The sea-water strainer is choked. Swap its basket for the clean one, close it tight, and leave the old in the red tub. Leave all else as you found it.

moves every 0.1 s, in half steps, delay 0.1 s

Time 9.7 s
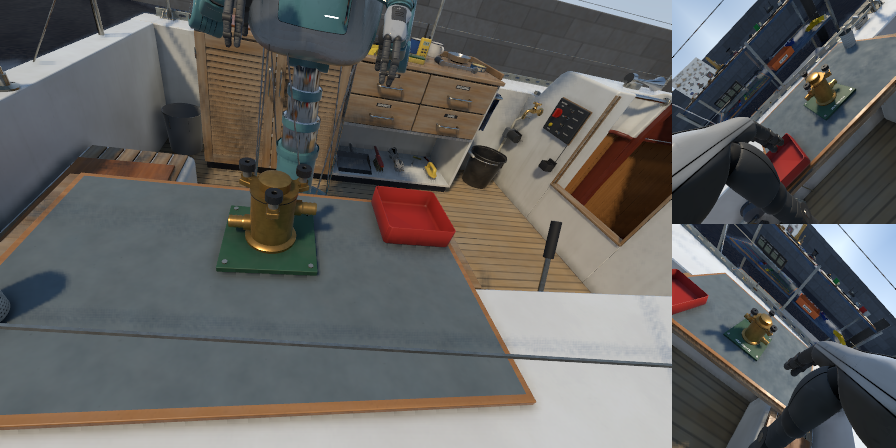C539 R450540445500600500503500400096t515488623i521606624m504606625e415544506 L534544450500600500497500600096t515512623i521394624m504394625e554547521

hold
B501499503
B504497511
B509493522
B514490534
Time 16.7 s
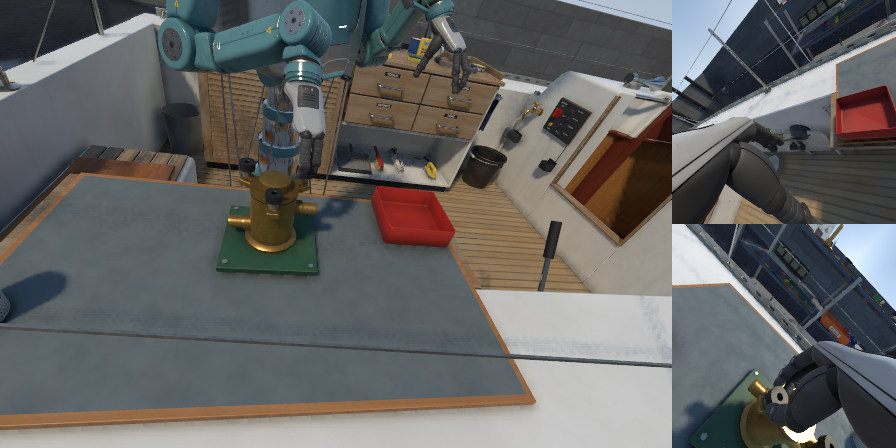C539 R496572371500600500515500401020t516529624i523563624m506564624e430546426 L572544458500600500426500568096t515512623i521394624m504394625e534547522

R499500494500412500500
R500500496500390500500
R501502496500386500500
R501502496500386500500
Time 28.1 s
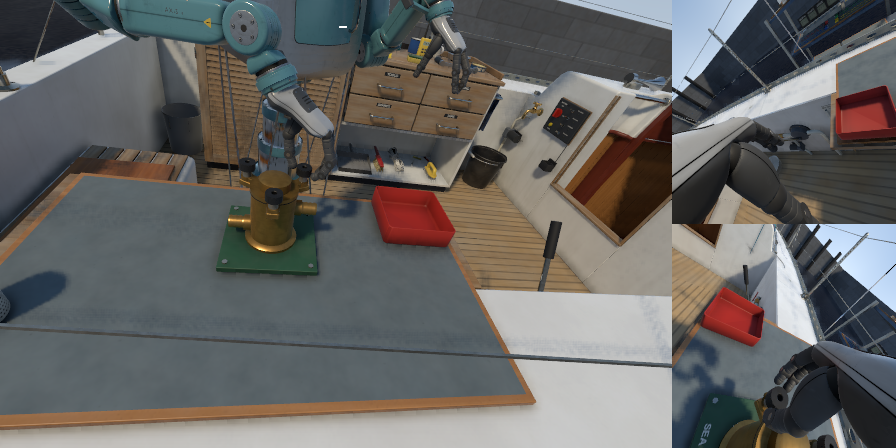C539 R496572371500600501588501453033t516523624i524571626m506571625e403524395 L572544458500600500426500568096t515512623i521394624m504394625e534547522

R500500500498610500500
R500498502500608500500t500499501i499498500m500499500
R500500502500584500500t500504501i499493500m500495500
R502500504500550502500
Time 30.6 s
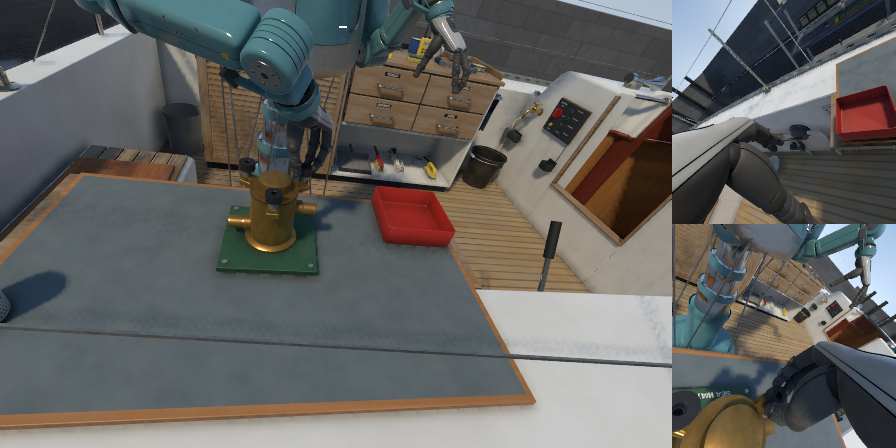C539 R496572370500600500551500586020t517529624i524564626m507563624e420513375 L572544458500600500426500568096t515512623i521394624m504394625e534547522

R498502498500414502500t500508498i499494499m500497499
R498502498500456502500t501500500i500501500m500501500
R498502498500496500500t501499500i500501500
R498502498500524500500t500498500i500501500m500501500
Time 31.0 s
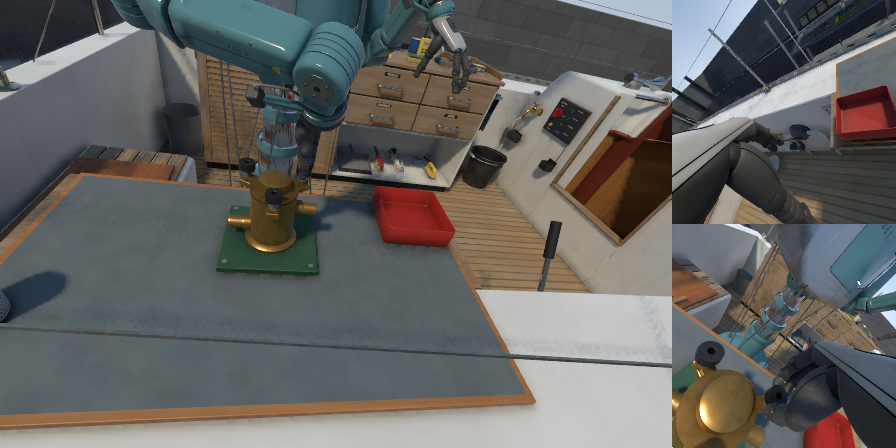C539 R496572371500600500504500600022t517528624i524566626m507565625e435514372 L572544458500600500426500568096t515512623i521394624m504394625e534547522

R498502500500556500500t500498500i500502500m500502500
R500502500500586500500t500496500i500504500m500503500
R500500500500602500500t499496500i500506499m500506500
R500498500500606500500i499504499e405476518
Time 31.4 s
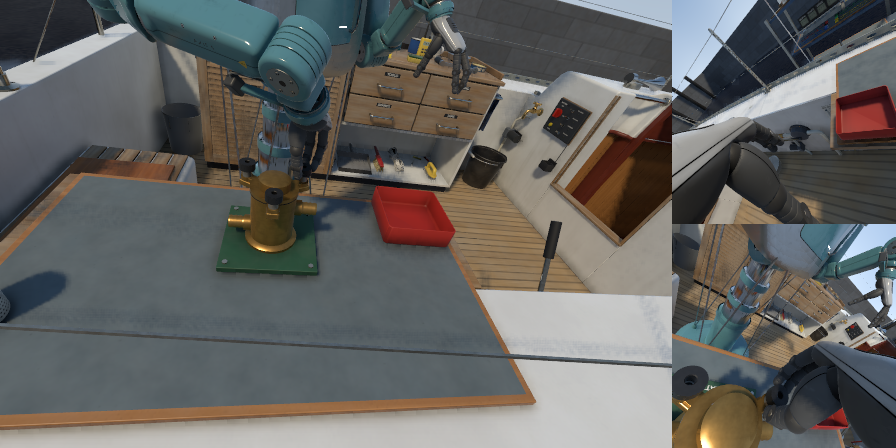C539 R496572370500600500549501587028t516525624i525569626m507568625e426514374 L572544458500600500426500568096t515512623i521394624m504394625e534547522

R500498500500608498500t499498500m500502500
R500500500500608498500
R502500504502608498500e439510544
R505498505501606496500i500499500e458564580
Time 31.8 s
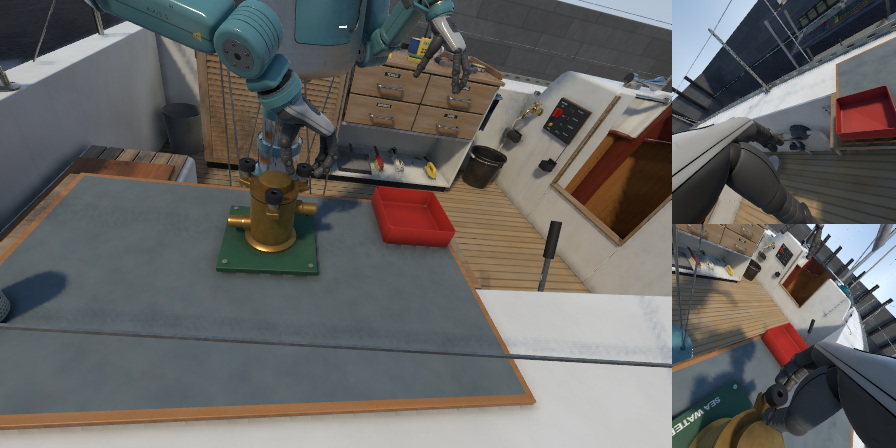C539 R496572370498600499596502527033t515523624i524572625m507571625e408509378 L572544458500600500426500568096t515512623i521394624m504394625e534547522

R500498504500608498500e478590599
R498498498498610498500
R500496496498610498500
R502496498498608498500
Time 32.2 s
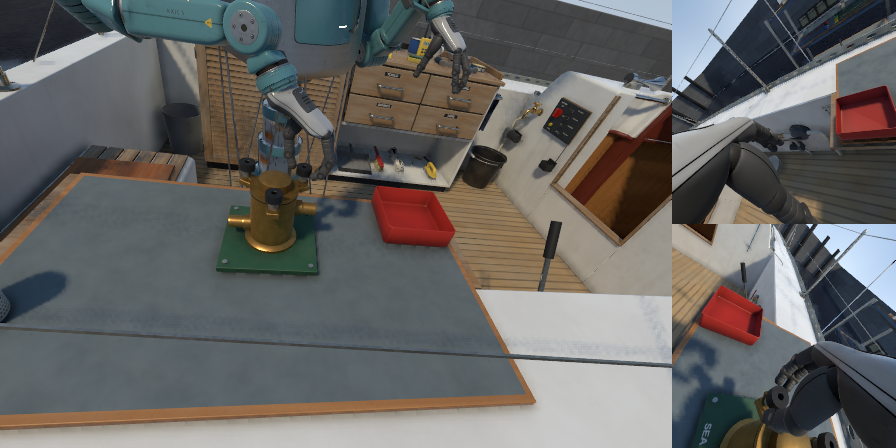C539 R496572371500600501587501451034t515522624i524571625m507571625e404525396 L572544458500600500426500568096t515512623i521394624m504394625e534547522

R502498500498608500500
R502498502498608500500t500501500
R500498502498584500500t500505500i500495500m500496500
R500498502500548500500i500491500
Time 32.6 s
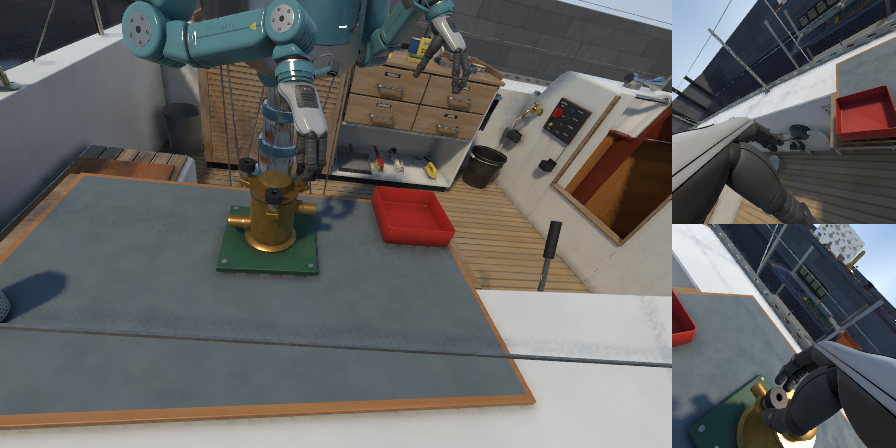C539 R496572370500600500529500404033t515523624i524571625m507571625e420542416 L572544458500600500426500568096t515512623i521394624m504394625e534547522

R500500502500520500500t500505500i500496500m500496500
Rt500501500i500496500m500496500
Rt500499500i500501500m500496500
Rt500502499m500501500
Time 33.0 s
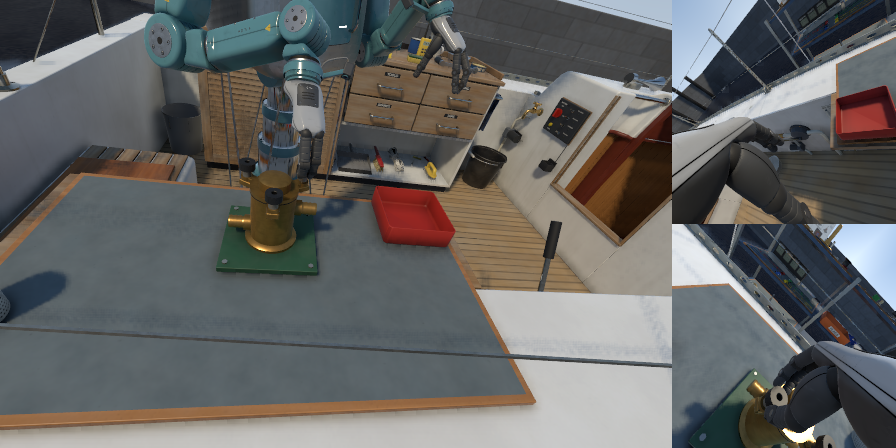C539 R496572371500600500514500401024t515526625i524565625m507565625e427545420 L572544458500600500426500568096t515512623i521394624m504394625e534547522

R500500500500498500500t501509498i499497499m500498499
R500500500500466500500t501513497i499494499m500496498
R500500498500422500500t501511498i500495499m500496499
R500500498500394500500t501512497i500495499m499496499
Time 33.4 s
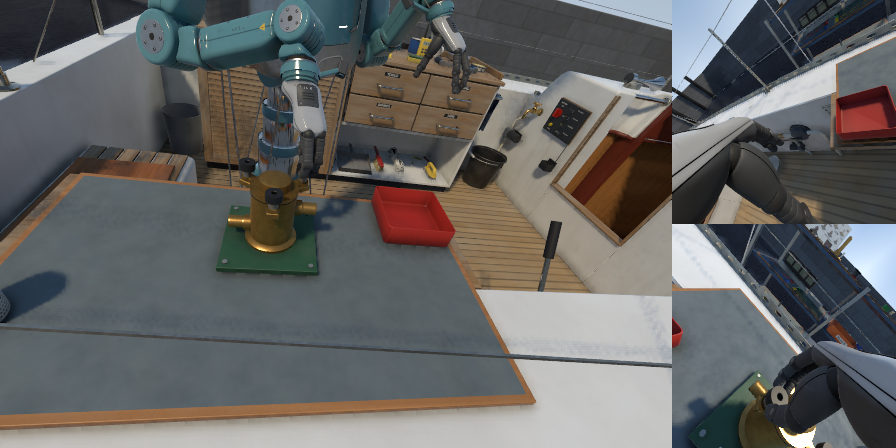C539 R496572371500600500532500405021t516528624i523564625m507565624e424544419 L572545458500600500426500568096t515512623i521394624m504394625e534547522

R500500498500386500500t501515496i499494498m499495498
R502502500500386500500t500517495i499493498m500494498
R502502500502386500500t500519494i499492497m500493497
R500502500502386500500t501522493i499491497m500493497
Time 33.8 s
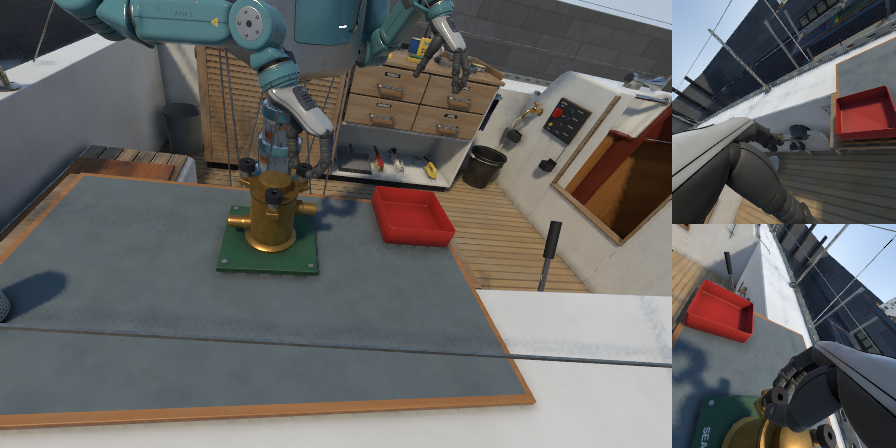C539 R496572371499600499591501459019t516529624i524563625m506564624e405528400 L571544458500600500426500568096t515512623i521394624m504394625e534547522

R500502498502390500500e515404397
R500502496502394500500e539440425
R500500496502396500500
R502500498502394500500
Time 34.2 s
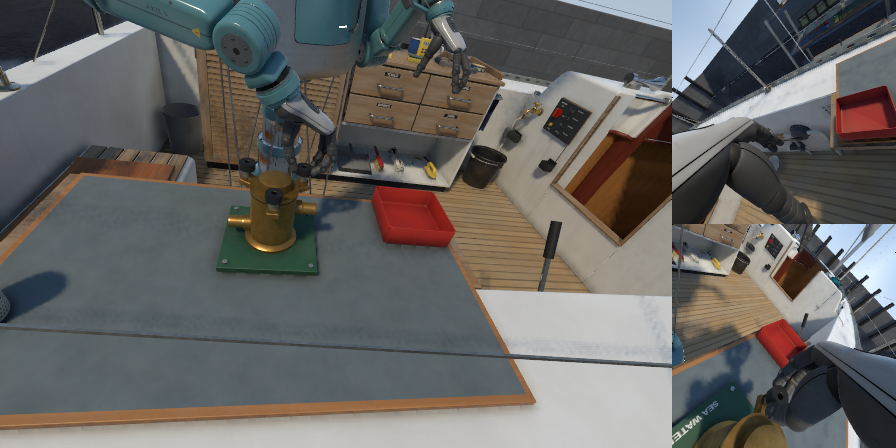C539 R496572371499600499593501537019t516530624i524564625m506564624e407510379 L572544458500600500426500568096t515512623i521394624m504394625e534547522

R502502498502390500500
R502500500502386500500
R502500500500384500500
R502500500500404500500t500511497i499494499m500495499
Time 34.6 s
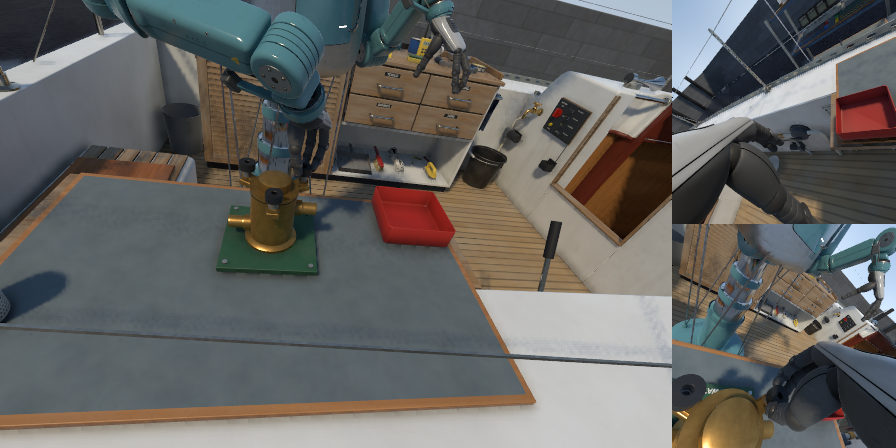C539 R496572370500600500538500593019t516530624i524564625m506565624e424514374 L572544458500600500426500568096t515512623i521394624m504394625e534547522

R502500500500444502500t500501500i500499500m500499500
R500500500500486502500t500499500i500501500m500501500
R500500500500516500500t500499500i500501500m500502500
R500500500500544500500t500499500i500502500m500502500
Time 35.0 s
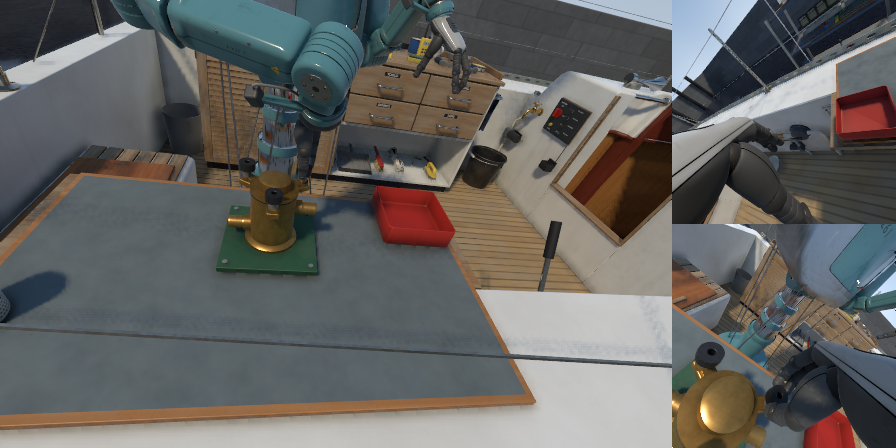C539 R496572370500600500507500600022t517528624i525565625m506566625e435514372 L572544458500600500426500568096t515512623i521394624m504394625e534547522

R500502500500576500500t500498500i500502500m500502500
R500502500500598500500t499494500i499505500m500504500
R498500500500606498500t499494500
R500498500500606498500t499496500e407470518
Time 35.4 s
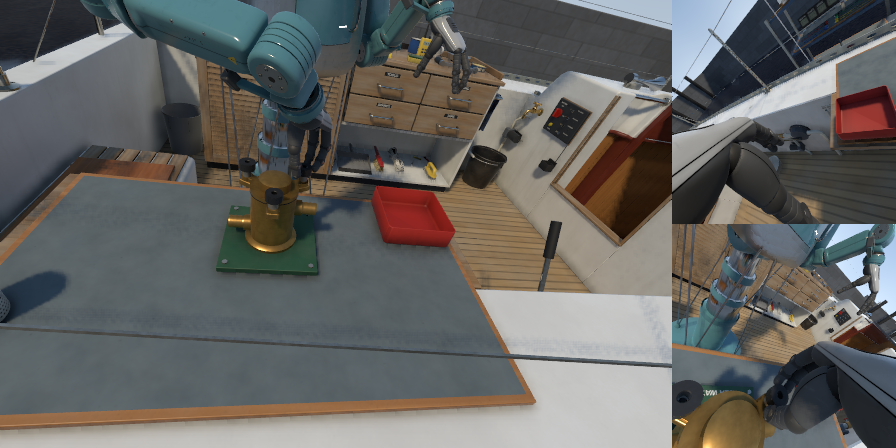C539 R496572370499600500561501579030t516524624i524569625m506570625e423514375 L572544458500600500426500568096t515512623i521394624m504394625e534547522

R500500500500606500500
R502500502500606498500e436496534
R503498506500606496500e453550572
R502498504500606498500e473584594
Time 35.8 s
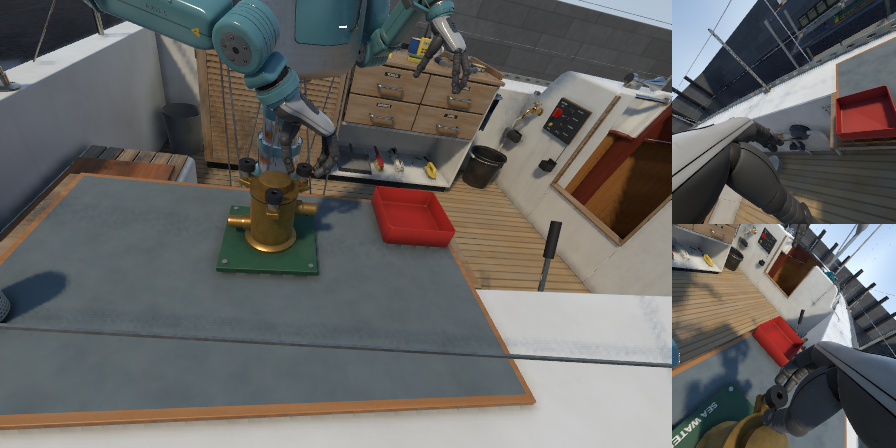C539 R496572371499600500599501514034t515522624i524571625m506571625e406510380 L572545458500600500426500568096t515512623i521394624m504394625e534547522

R498500498498608500500m500500501e501594603
R500500496498608500500
R500500496498608500500
R500500498498608500500
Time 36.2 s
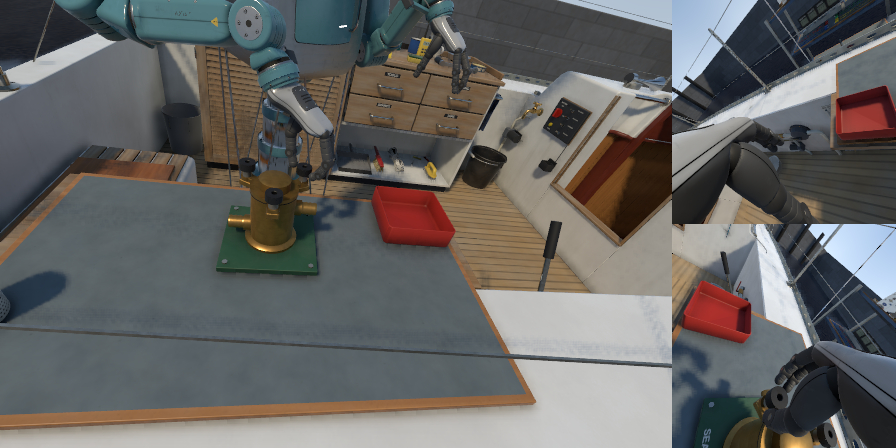C539 R496572371500600501580500440034t515522624i524571625m506571626e405528400 L572544458500600500426500568096t515512623i521394624m504394625e534546522

R500498500498608500500
R502498502498592500500t500505500i500495500m500494500
R502500504500558502500
R500500502500528502500t500505500i500495500m500494500
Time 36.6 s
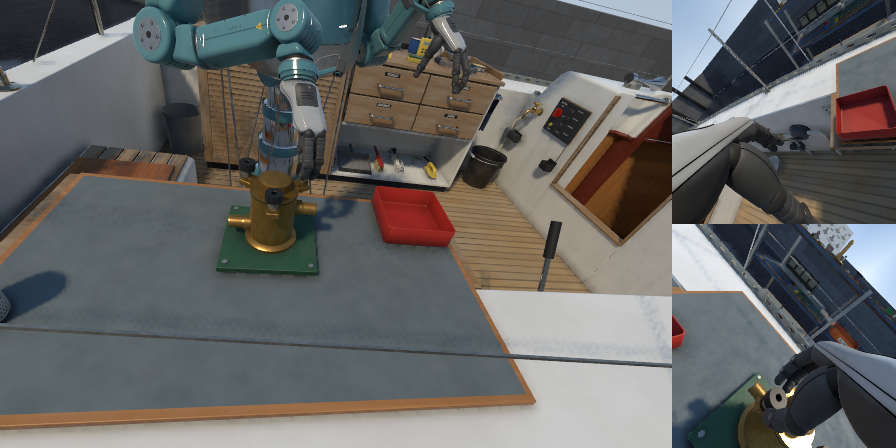C539 R496572370501600500522500402029t515524624i524569625m506568626e423543419 L572545458500600500426500568096t515512623i521394624m504394625e534546522

Rt500499500i500495500m500496500
Rt500504499i500498500m500498499
Rt501513496i499496498m500495497
Rt502521494i499492497m500491496
R500500500500478500500t502522493i499491497m500490496
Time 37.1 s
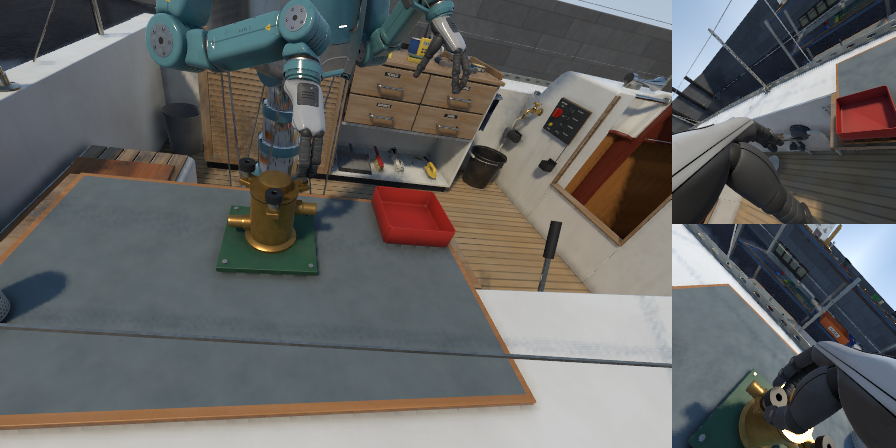C539 R496572370500600500514500401022t515527624i524564625m506564625e427545421 L572544458500600500426500568096t515512623i521394624m504394625e534546522

R502500498500434500500m500489496
R502502498500400500500t501519494m499490496e400448422
R500502500500388500500t501521494
R500502500500386500500t501522493m499490496
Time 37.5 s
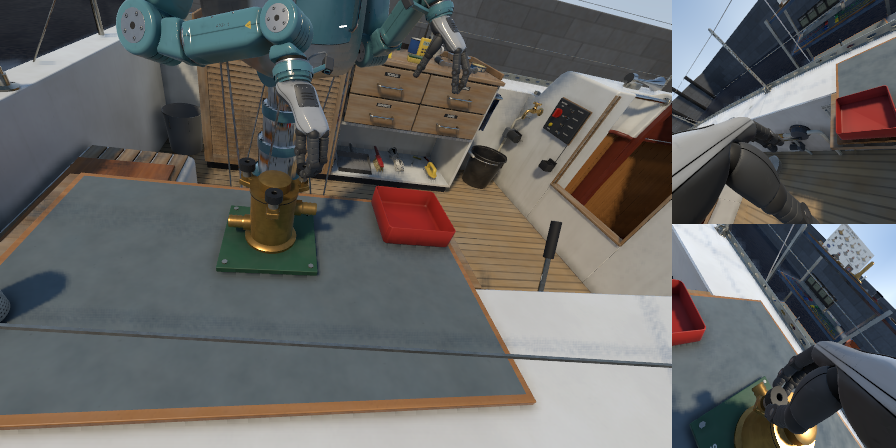C539 R496572371500600500553500415020t516528624i524563624m506563625e415539413 L571544458500600500426500568096t515512623i521394624m504394625e534547522

R500502500502386502500
R500502500502386502500
R500502500502390500500
R498502498502392500500e531432422
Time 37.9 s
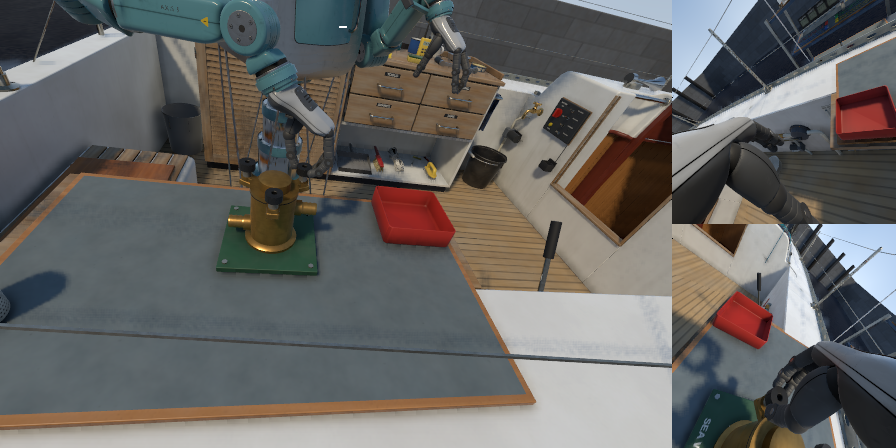C539 R496572371499600499599501483019t516528624i524563624m506563625e403519389 L571544458500600500426500568096t515512623i521394624m504394625e534547522

R498502496502392500500
R500502496502392500500
R500502498502388500500
R500502498502386502500
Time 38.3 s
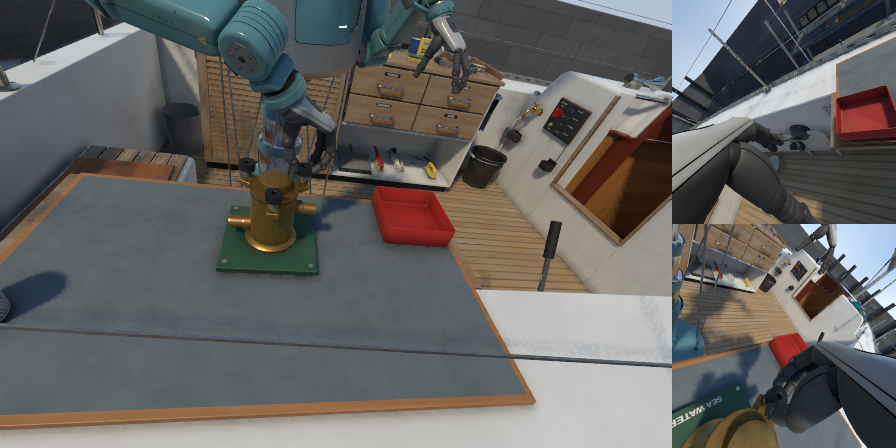C539 R496571371500600499581501558020t516529624i524564625m506563625e413512377 L572544458500600500426500568096t515512623i521394624m504394625e534547522

R500502500500386502500
R500502500500398502500t500513496i499493498m500493497
R500502498500434502500t500503499i500499499m500498499
R500502498500476502500t500499500i500501500m500501500
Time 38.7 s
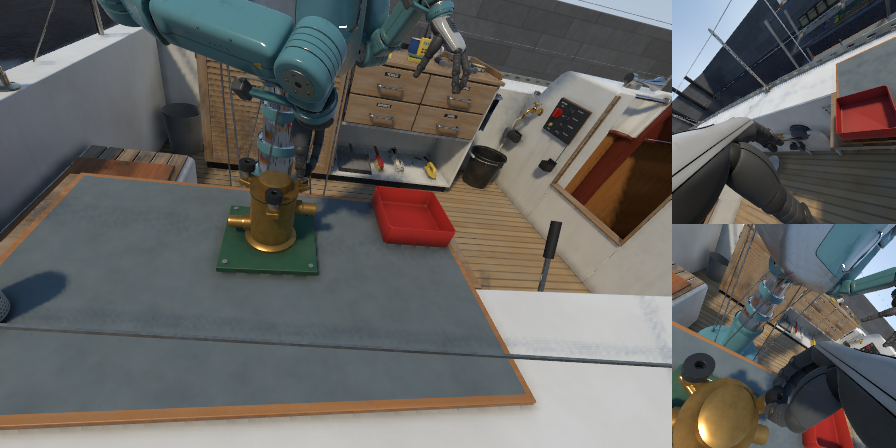C539 R496571371500600500515500599020t516529624i524564625m506563625e432515373 L572544458500600500426500568096t515512623i521394624m504394625e534547522

R500502498500510500500t500499500i500501500m500501500
R500500500500538500500t500498500i500502500m500502500
R500502500500570500500t500498500i500502500m500502500
R500502500500596500500t499496500i500505500m500505500e415488513
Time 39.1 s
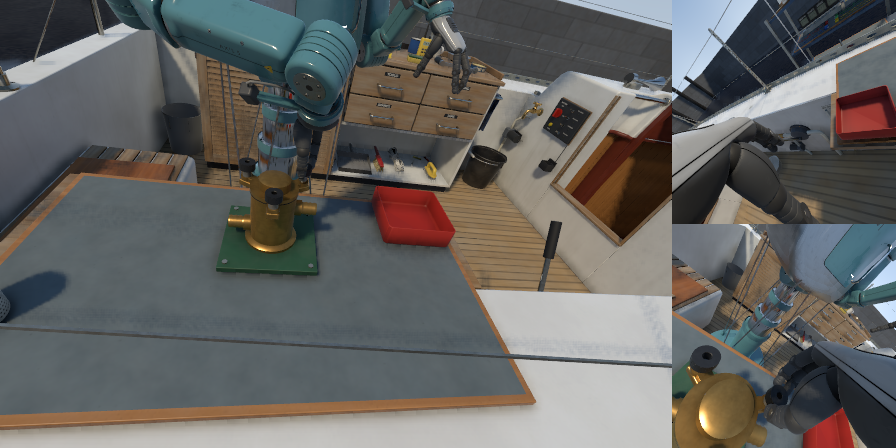C539 R496572371500600500517500599024t517527624i524566625m506566625e432515373 L572544458500600500426500568096t515512623i521394624m504394625e534547522

R498500500500606500500
R500498500500606498500
R500500500500604498500
R500500502500602498500m501501500e433490530
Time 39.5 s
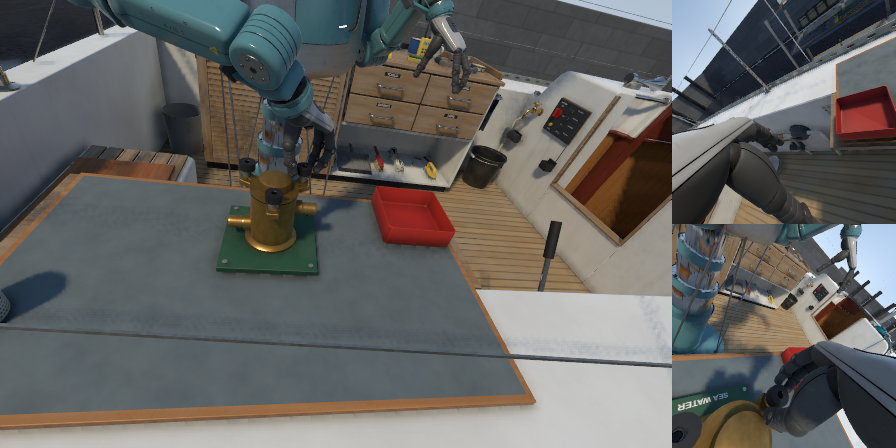C539 R496572370499600500579501561032t516523624i524571625m506571625e414511376 L572544458500600500426500568096t515512623i521394624m504394625e534547522

R503498506500602498500e449536559
R504498503500604498500t499499501e471578588
R500500500500608498500
R498500496498608500500e519594604
